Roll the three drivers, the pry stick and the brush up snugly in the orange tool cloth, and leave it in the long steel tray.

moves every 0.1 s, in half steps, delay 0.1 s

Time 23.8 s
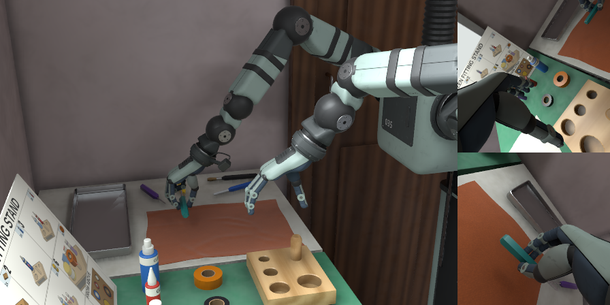C521 R473645548500600500401500487013t513524604i520550605m505550605r491535550e540544576 L522612482500600500600500502081t513510603i518411604m503411605r489410602e594541440

R523506499t500510498i499496499m500495498r500501499
R543514495r500501498
R560522491t500508498
R566526492t500507499m500496499r500500498e504500492
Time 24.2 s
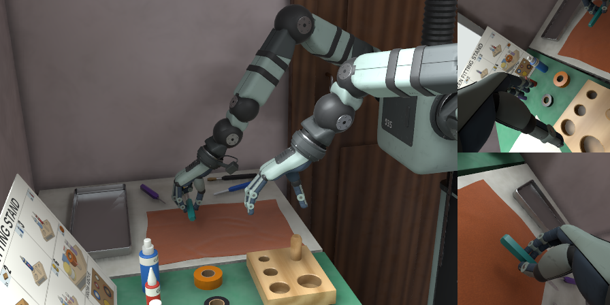C521 R480648547500600500401500487012t513525604i519550605m505550605r491536548e541543574 L522612482500600500600500502081t513510603i518411604m503411605r489410602e594541440

R570528491t500505499i500497499m500497499r500500499e497504500
R566528492t500503499i500498499m500498499r500500501
R553532495t500503499r500499502
R534532497t500502499i500499500m500499499r500499503e489522493
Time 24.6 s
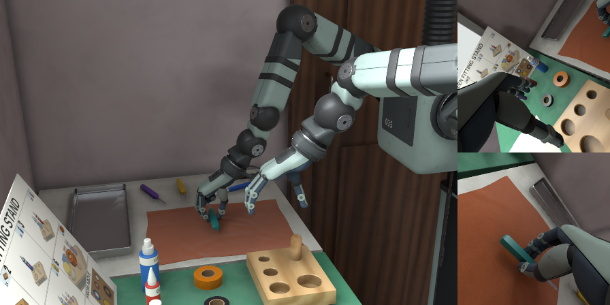C521 R493654545500600500401500487013t513524604i520550605m506550605r491535548e542544572 L522612483500600500600500502081t513510603i518411604m503411605r489410602e593541440

R516520500r500499503e487520503
R504508502t501504499m499498499
Rt501506499i500497499m499497499
Rt501508499i499496499m500496499r500501498
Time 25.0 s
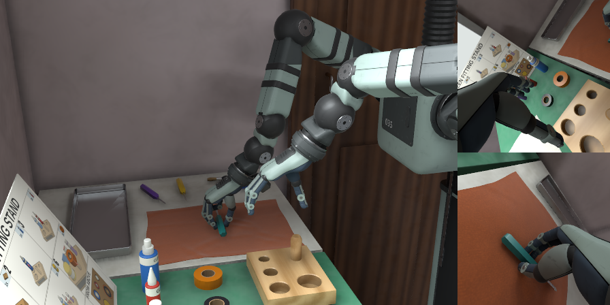C521 R495657545500600500401500487013t513525604i520550605m505550605r491534551e540546573 L522612482500600500600500502081t513510603i518411604m503411605r489410602e593541440

Rt500509498
hold
Rt500507498i500496499r500500498
Rt500505499i500497499m499497499r500500499
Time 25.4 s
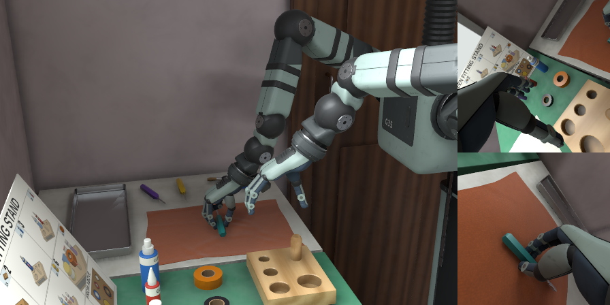C521 R495657545500600500401500487012t513526604i520550606m506550605r491535549e540546573 L522612482500600500600500502081t513510603i518411604m503411605r489410602e593541440

Rt500504499m499498499r500500501
Rt500503499i500498499r500499502
Rm500498500r500499503
Rt500503500m500499500
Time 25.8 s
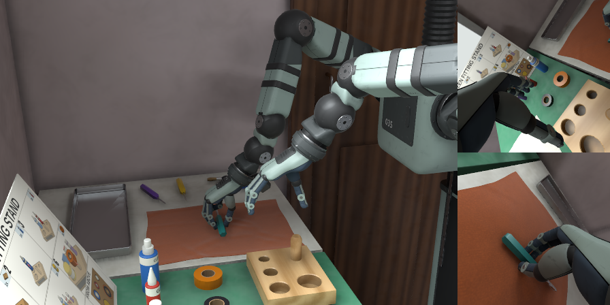C521 R495657545500600500401500487013t513525604i520550605m505550605r491535550e540546573 L522612482500600500600500502081t513510603i518411604m503411605r489410602e593541440

Rr500500502
hold
Rt500503499r500500501
Rr500500501
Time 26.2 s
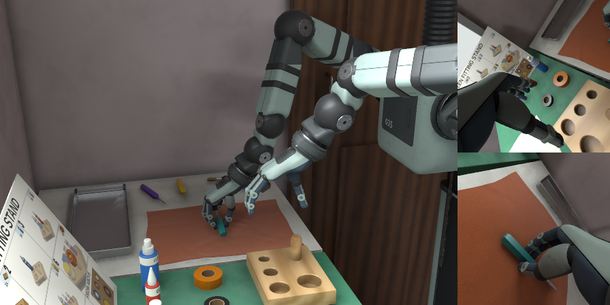C521 R495657545500600500401500487013t513525605i520550605m505551605r491535552e540546573 L522612482500600500600500502081t513510603i518411604m503411605r489410602e593541440

hold
Ri500499500r500500501
Rt500502500
hold
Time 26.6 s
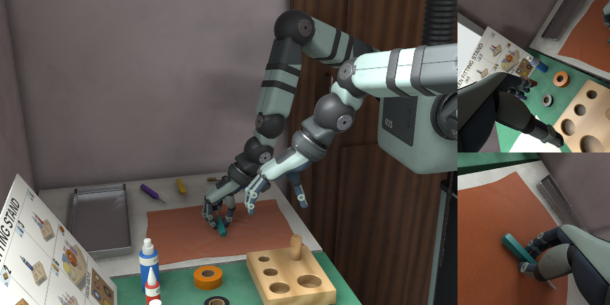C521 R495657545500600500401500487013t513525605i520550605m505551605r491534553e540546573 L522612482500600500600500502081t513510603i518411604m503411605r489410602e593541440

hold
Rr500499501
hold
hold
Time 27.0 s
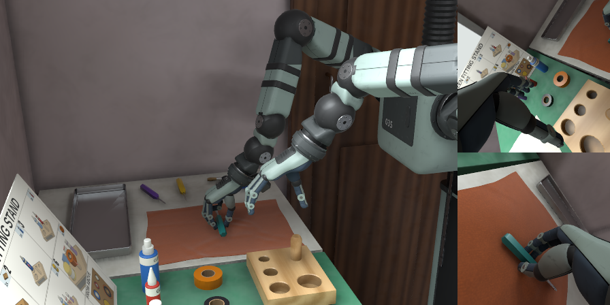C521 R495657545500600500401500487013t513525605i520550605m505551605r491534554e540546573 L522612482500600500600500502081t513510603i518411604m503411605r489410602e593541440

hold
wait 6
R501504502
R501506502
R503506503
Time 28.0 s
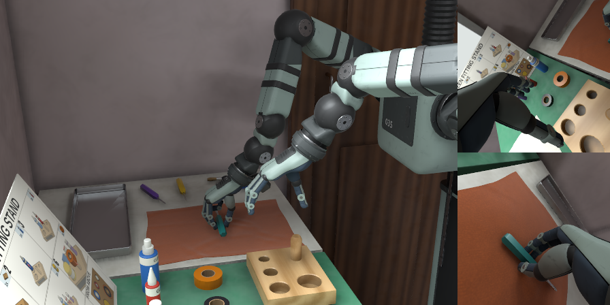C521 R495657545500600500401500487013t513524605i520550605m505551605r491534554e540546573 L522612482500600500600500502081t513510603i518411604m503411605r489410602e593541440

hold
hold
hold
R503502503t500501500i499500500m501500500
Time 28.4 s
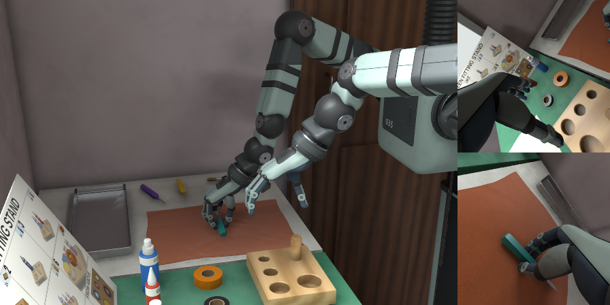C521 R495657545500600500401500487013t513525605i520550605m505551605r491534554e540546573 L522612482500600500600500502081t513510603i518411604m503411605r489410602e593541440

R503498503t500496500i500506501m500506501
R501494502t500489500i501514500m500514500r500500501
R501488502t500487500i500516500m500515500
R501466502i500513499m500511499
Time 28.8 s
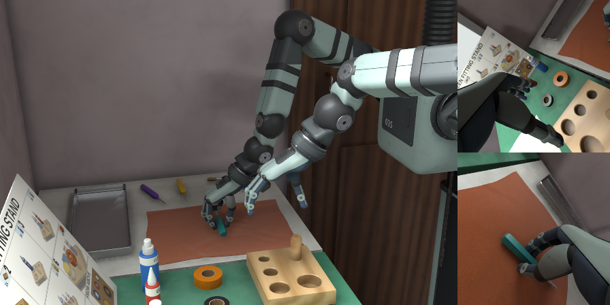C521 R495657545500600500401500487029t513518605i521559606m505560606r491533555e541545573 L522612482500600500600500502081t513510603i518411604m503411605r489410602e593541440

R501444504i499506499
R487432519498498501500
R470438538498494501500
R443464566498490501500
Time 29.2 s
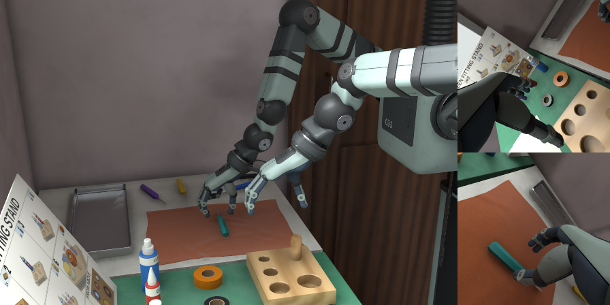C521 R493645547499600500401499486043t513512605i520568605m505567605r491534555e544536579 L522612482500600500600500502081t513510603i518411604m503411605r489410602e594541440

R425488585498486501500i500499500
R416500596500484503500
R416502596500484503500
R418502595498484504500
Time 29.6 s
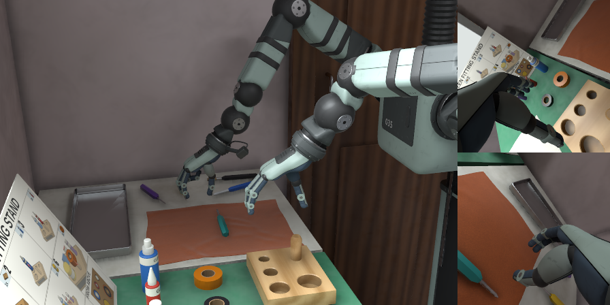C521 R477643564498600499403498476044t513511605i520567605m505568605r491534555e538539595 L522612483500600500600500502081t513510603i518411604m503411605r489410602e593541440

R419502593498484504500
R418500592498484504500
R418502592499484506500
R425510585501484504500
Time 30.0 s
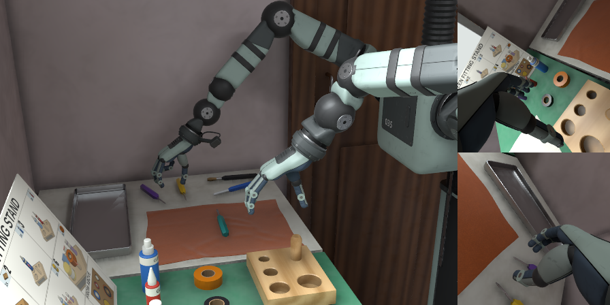C521 R459643582496600498406495465044t513511605i520567605m505568605r491534555e533548608 L522612483500600500600500502081t513510603i518411604m503411605r489410602e594541440

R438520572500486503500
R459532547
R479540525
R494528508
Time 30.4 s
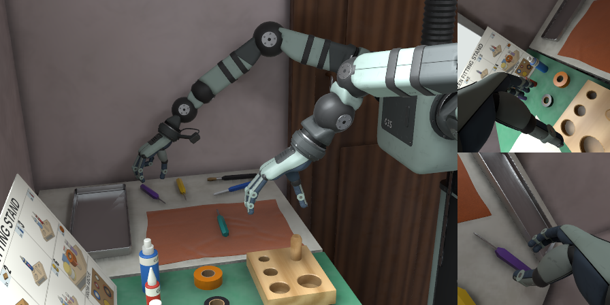C521 R447649595495600497409494458044t513511605i520567605m505568605r491534555e529562614 L522612483500600500600500502081t513510603i518411604m503411605r489410602e594541440

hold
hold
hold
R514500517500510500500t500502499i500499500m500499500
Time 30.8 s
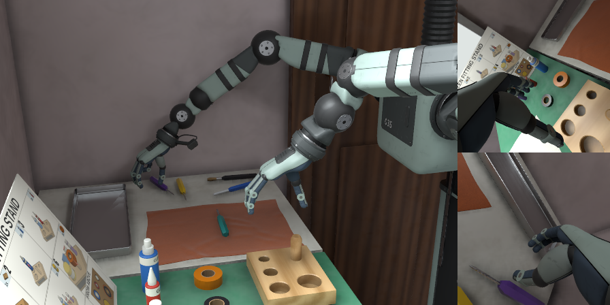C521 R446651596494600497409493458044t513511605i520567605m505568605r491534555e529563614 L522612483500600500600500502081t513510603i518411604m503411605r489410602e594541440

R523500533500522500500t500504499
R527500542501528502500t500509499i500496500m500496500r500500498
R526504538501528502500t500501500i500500501m500499500r500501500
R519514526500518500500t500497500i500500501r500500501
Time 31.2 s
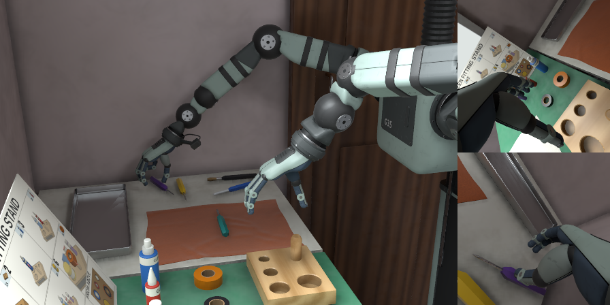C521 R450652602493600498404493472035t513517604i520565605m505565605r491534554e531558616 L522612483500600500600500502081t513510603i518411604m503411605r489410602e594541440

R509522514
R504530505
R501528502
R502516499
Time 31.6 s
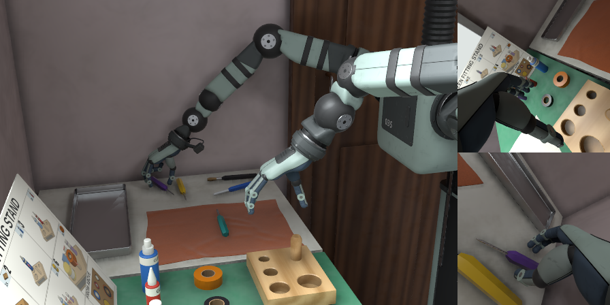C521 R452657605493600498403493478040t513513604i520566606m505566605r491534556e530561617 L522612483500600500600500502081t513510603i518411604m503411605r489410602e593541440

Ri500500499
R503510500t500501501
hold
Rt501502501i500498500m500499500
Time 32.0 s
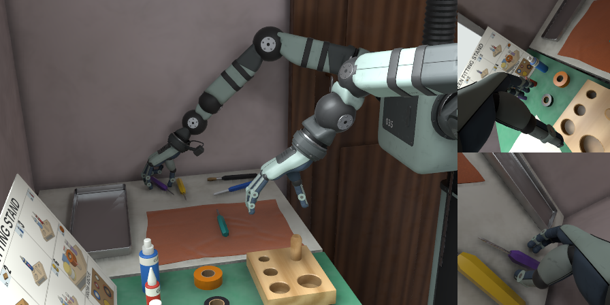C521 R452657605493600498403493478041t512512604i520566605m505566605r491534556e530561616 L522612483500600500600500502081t513510603i518411604m503411605r489410602e593541440

R504510502t501505500i500495500m500495500
R504508502t501509500i500492500m500492500
Rt501512500i500490500m500490500
Rt501512500i500491500
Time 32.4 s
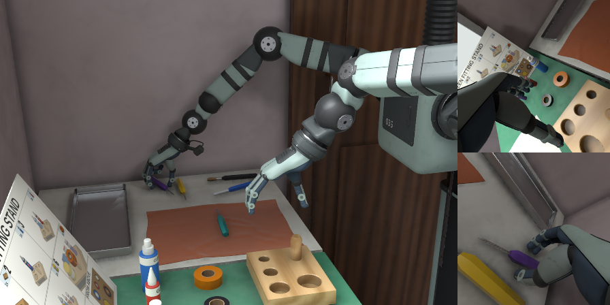C521 R452657605494600499403494478033t512514605i520559605m505560605r491534556e530561616 L522612483500600500600500502081t513510603i518411604m503411605r489410602e593541440

Rt500512500i500496500m500495500
Rt500506499i500497500m500496500
Rt500507499
R501508502t501508498i500497499m500498499r500500499
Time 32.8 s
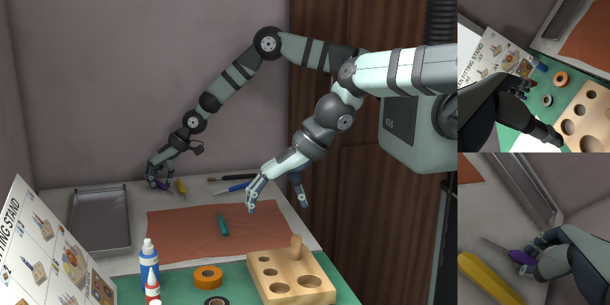C521 R452656605494600499403494478020t512521605i520553605m505553605r491534556e530561616 L522612483500600500600500502081t513510603i518411604m503411605r489410602e593541440

Rt502515496i499495498m500495498r500500498
Rt502520494i499493498m500493497r500500497
Rt501516495m499492497
Rt501513496i499493498r500500498
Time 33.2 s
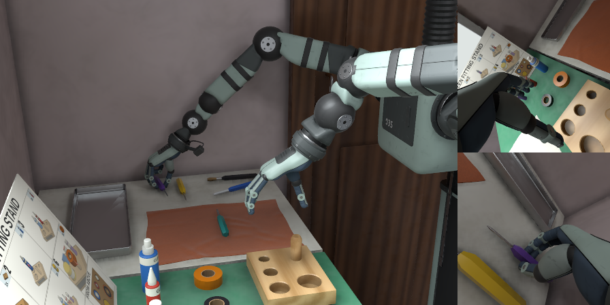C521 R452657605494600498403493477012t513527603i519550604m506552605r491534553e530561616 L522612483500600500600500502081t513510603i518411604m503411605r489410602e593541440

R503504500m499492497r500500498
Rr500500498
Rr500500498
hold
Rr500501498
hold
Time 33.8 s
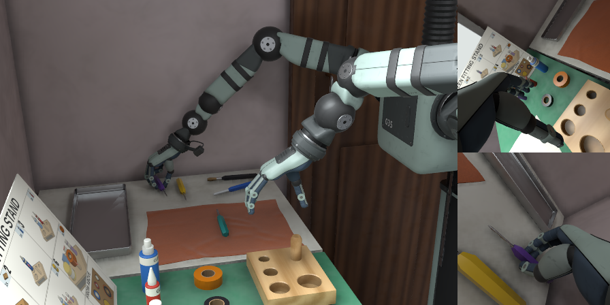C521 R452657605493600498403493477011t513527604i519550605m505552605r491534549e530561616 L522612483500600500600500502081t513510603i518411604m503411605r489410602e593541440

R503500500t500512497r500501498
R504476499
R508448494
R517434473501502494500t500511497m500494497r500501499
R533442446501504489500t500509497i500495498
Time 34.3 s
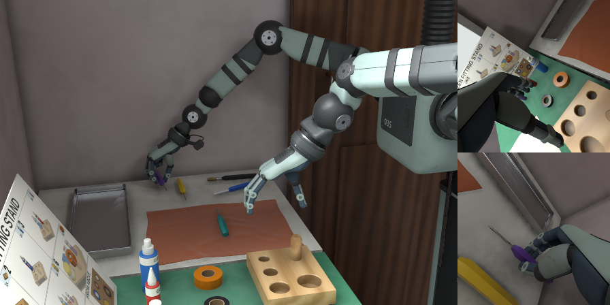C521 R453649603495600499403495478012t512526604i519550604m505551605r491535548e532554616 L522612483500600500600500502081t513510603i518411604m503411605r489410602e594541440

R549462412503506482500t500508498m500496498r500501499
R560482390504508476500t500507498i500496499
R565496381504508473500i499497499
R568498381504508473500
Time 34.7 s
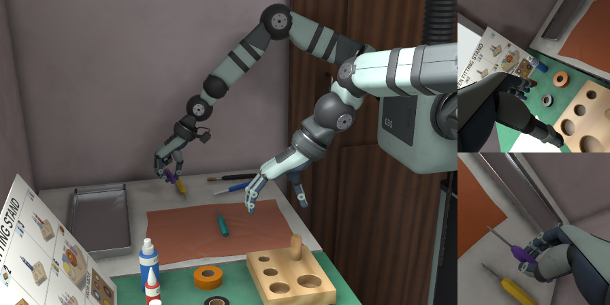C521 R465644582510599501402510483012t512525604i520549604m505551605r491536547e535545602 L522612483500600500600500502081t513510603i518411604m503411605r489410602e594541440

R568496381504508473500t500509498i499495499m500495499
R568494381504508473500
R568496381504508473500m500494498
R566500385504508473500t500507498i500496498m500496498
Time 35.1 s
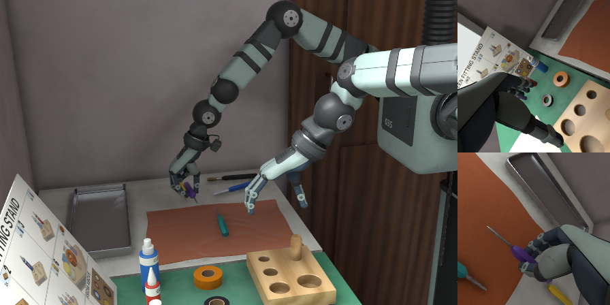C521 R480644558529596503405529489012t512525604i519549605m505551605r491536547e537543586 L522612483500600500600500502081t513510603i518411604m503411605r489410602e594541440

R557512403504508476500t500505499i500498499m500497499
R542524426500506482500t500504499m500498499r500500501
R525540458499504490500t500503499i500499500r500499502
R512546483m500499499r500499503
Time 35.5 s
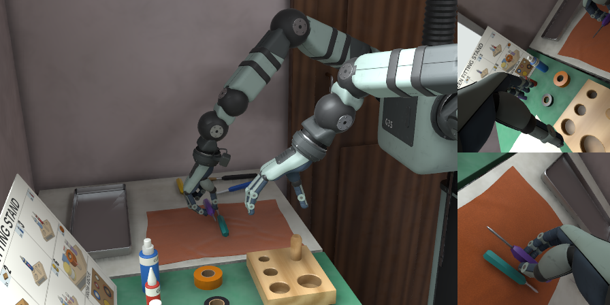C521 R490649541542591503409542494013t512525604i520549605m505552605r491536548e538548576 L522612482500600500600500502081t513510603i518411604m503411605r489410602e594541440

R506532498t500503499r500499503
Rm500498499r500499503
Rt501505499i499497499m500496498r500500501
Rt501507499m500495498r500500499
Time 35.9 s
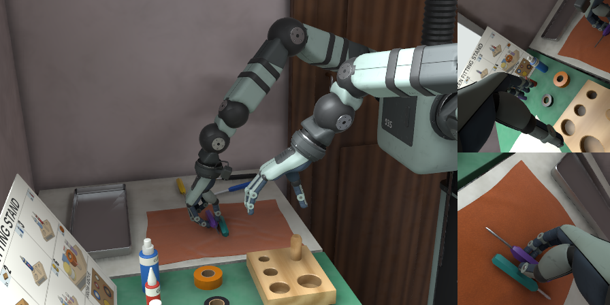C521 R490653541542591503410542494013t512525604i520549605m506552605r491535551e537551575 L522612482500600500600500502081t513510603i518411604m503411605r489410602e594541440

R501498502t501508498i499496498
Rr500501498
R500500503t500507499r500501498
R501498504t500506499
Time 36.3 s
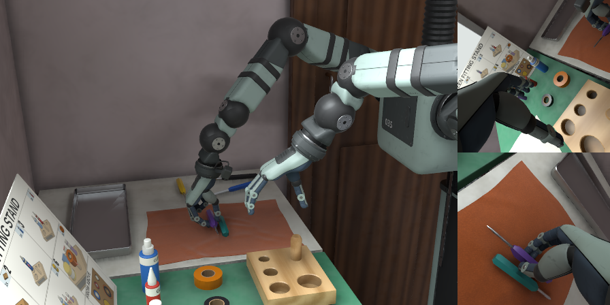C521 R490653541542591503409542494012t512525604i519549604m506551605r491536549e537551575 L522612482500600500600500502081t513510603i518411604m503411605r489410602e594541440

R501498504t500507498
Ri500497500m499497499
Rt500505499i500498500
Rr500500501
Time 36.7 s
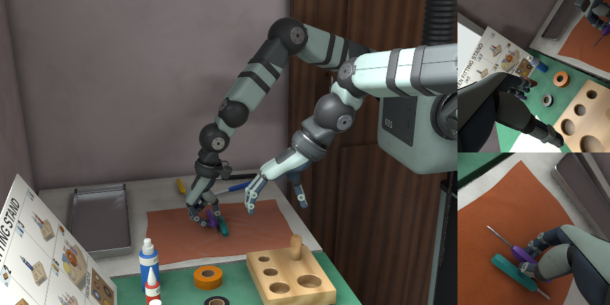C521 R490653541542591503409542494013t512525604i520549605m505551605r491536548e537551575 L522612482500600500600500502081t513510603i518411604m503411605r489410602e594541440

R504504502t500504499m500498499
R508512504t500504499i500499499r500499502
R511514504t500503500i500499500m500499500r500499502
Rr500499502
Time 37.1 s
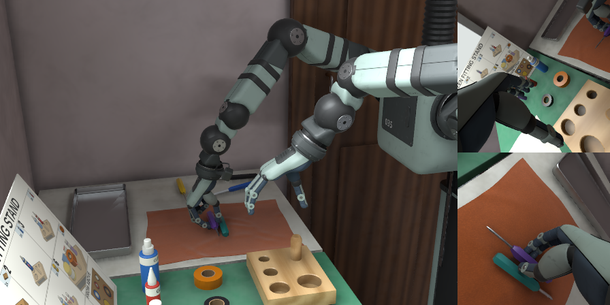C521 R491655541542591503410542494013t512525605i520550605m505552605r491535550e536551575 L522612482500600500600500502081t513510603i518411604m503411605r489410602e594541440

Rt500503499m500498499
Rm500498499r500500501
Rt500502499i500499499r500500501
Rm500499500
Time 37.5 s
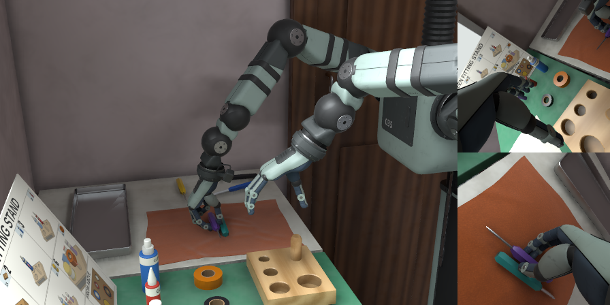C521 R491655541542591503410542494014t512525605i520550605m505552605r491535551e536551575 L522612482500600500600500502081t513510603i518411604m503411605r489410602e594541440

R501496502t500501500i499500500
R501492502t500500501i500500501m500501500r500500499
R501490502t500499500i500501500
R503484503t500499500i500501500m500501500
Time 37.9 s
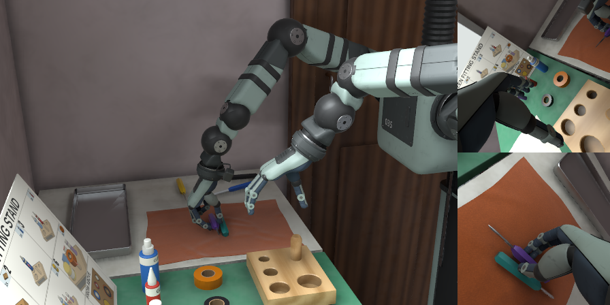C521 R491654541542591503409542494015t512524605i520550606m505553606r491534551e537551575 L522612482500600500600500502081t513510603i518411604m503411605r489410602e594541440

R501462507t500499500i500502500m500501500
R497442515t500497500i500504500m500503500
R486444546499496508500t500494500i500508500m500507500r500500502
R474460581497494518500t501492500i500511500m500509500r500499503
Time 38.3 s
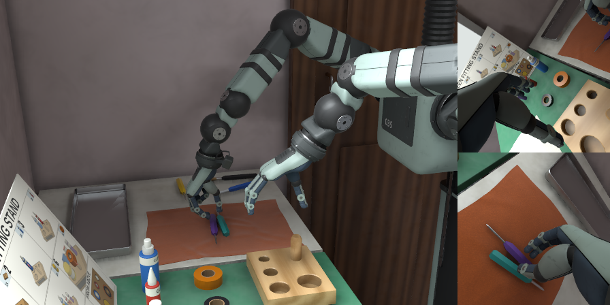C521 R490645545540592503409540493022t512521605i520555605m505556606r491534551e539544578 L522612482500600500600500502081t513510603i518411604m503411605r489410602e594541440

R464480610495492525500t501490500i500512500m500511500r500499504
R460494624495492528500i500509500e494480583
R460502627497492528500e492492587
R458500628497492528500e493500589
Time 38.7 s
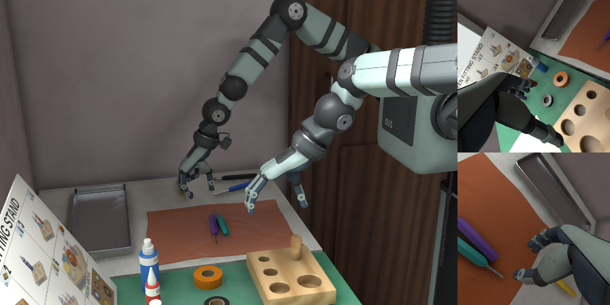C521 R480643569521598502403521486043t513511605i520567605m506567606r491533555e539538595 L522612483500600500600500502081t513510603i518411604m503411605r489410602e593541440

R460502627496490529500
R462502626496490529500
R465510618496492529500
R468518602496492527500
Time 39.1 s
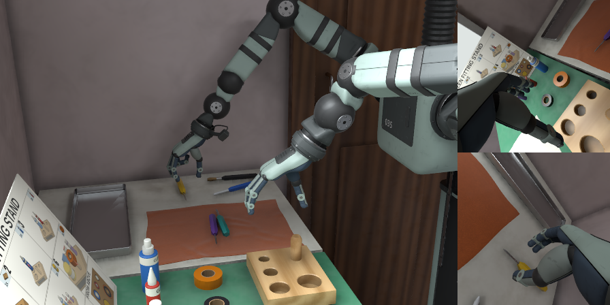C521 R471644594501600499402500480044t513511605i520568605m506567606r491533555e538540614 L522612483500600500600500502081t513510603i518411604m503411605r489410602e594541440

R479536569498496517500
R489544537
R496532514
hold
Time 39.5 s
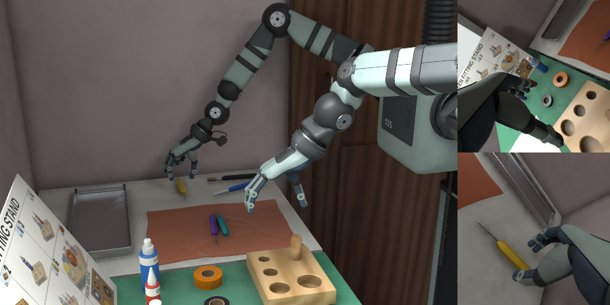C521 R467651604493600498403493478044t513511605i520568605m506567606r491533555e536548620 L522612483500600500600500502081t513510603i518411604m503411605r489410602e594541440

hold
hold
hold
hold
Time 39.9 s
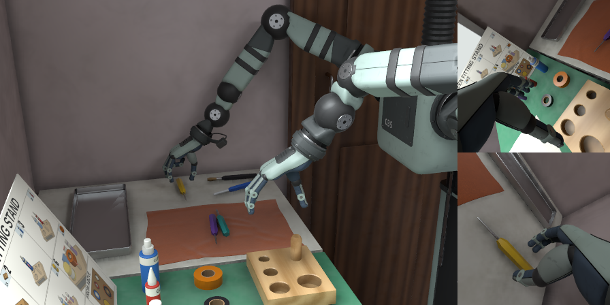C521 R467651604493600498403493478044t513511605i520568605m506567606r491533555e536548620 L522612483500600500600500502081t513510603i518411604m503411605r489410602e594541440

R502498496
hold
hold
hold
R498512494t500503500i500498500m500498500
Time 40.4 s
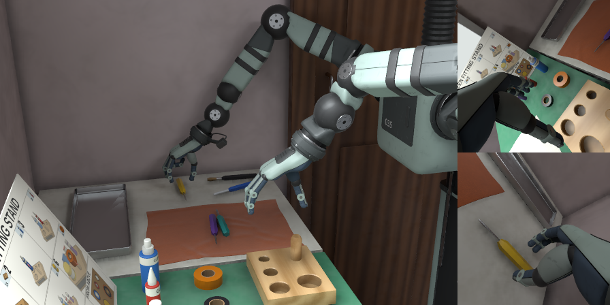C521 R467651603493600498403493478044t513511605i520568605m506567606r491533555e536548620 L522612483500600500600500502081t513510603i518411604m503411605r489410602e594541440

R495528488t500507500i500495500m500494500
R497534490t500510500i500492500m500491500
R500530497t500511500i500490500m500490500
R503518500t500506500i500489500m500494500
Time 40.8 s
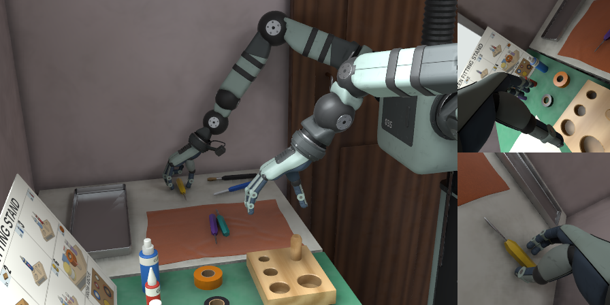C521 R466656601493600498403493478028t513518605i520560605m506558606r491533555e533552618 L522612483500600500600500502081t513510603i518411604m503411605r489410602e594541440

Rt500506500i500495500m500494500
Rt500506500i500496500m500496500
Rt501504499m500498499
Rt501511497i499494499m500496498r500501499
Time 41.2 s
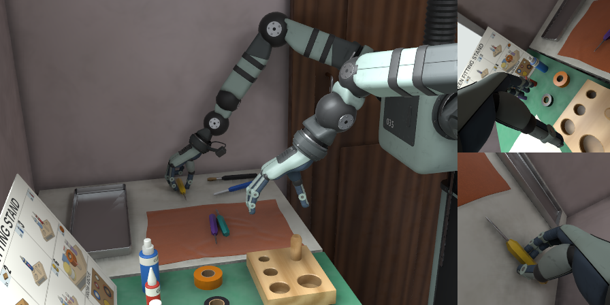C521 R466656601493600498403493478019t512521605i520553606m505553605r491533555e533553618 L522612483500600500600500502081t513510603i518411604m503411605r489410602e593541440

Rt501506499i500499500m500499500r500500501
Rt501507499r500500501
Rt501507499i500498499m500499500
Rt502512497i499494498m499496498r500500498
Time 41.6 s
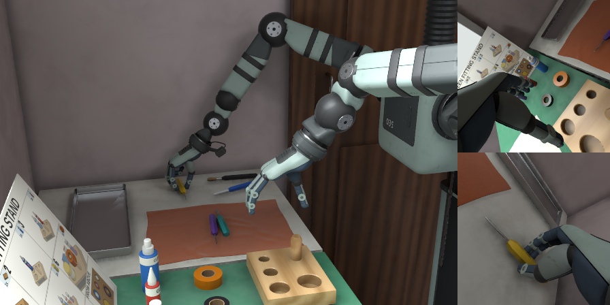C521 R466656601493600498403493478016t512523605i520551605m506552605r491534556e533553618 L522612483500600500600500502081t513510603i518411604m503411605r489410602e593541440

Rt502516495i499493498m499494497
Rt502515496i499495499r500500497
hold
Rt502512497i499494498r500500498
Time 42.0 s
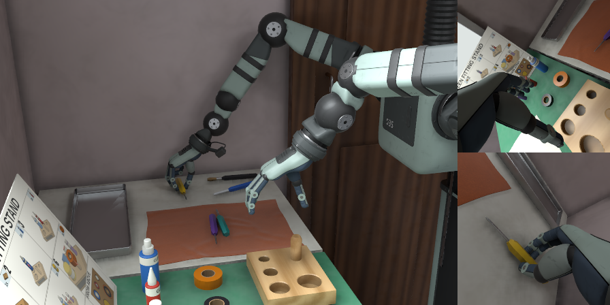C521 R466657601493600498403493478013t512525604i520550605m505550604r491534553e533553618 L522612483500600500600500502081t513510603i518411604m503411605r489410602e593541440

Rr500500498
R501506502t501511497r500500498
R501486502i500495498r500500498
R502460499m500496499r500500498
R507438484500500497500t501510498r500501498
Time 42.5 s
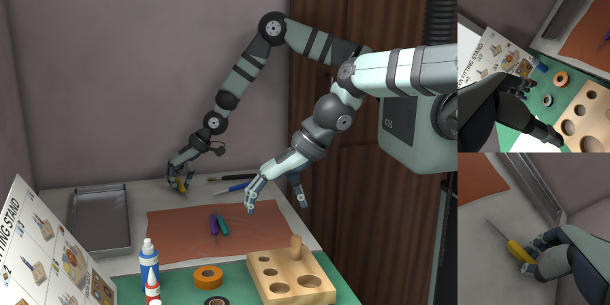C521 R466654601494600498403493478013t512525604i520550605m505551605r491534550e534550618 L521613483500600500600500502081t513510603i518411604m503411605r489410602e593541440

R516436463502500493500
R525454430503502485500t502509498i499495499m500495498r500501498
R530476402504504476500t502508498i499496499m500496498
R532492385505504472500t501506498i499497499m500497498r500501499
